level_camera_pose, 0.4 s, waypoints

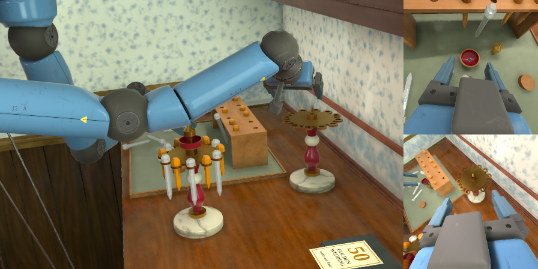R 197 326 1076, 29 61 74, 93 0 -36, 94. L -87 569 1527, 77 62 -15, -19 0 -98, 73. Base. Camera 637, -3 36 93, 100 8 0
R549581519529561574593500464094 L478642632577562485481500402073 B500500500

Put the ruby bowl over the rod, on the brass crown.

L488650630
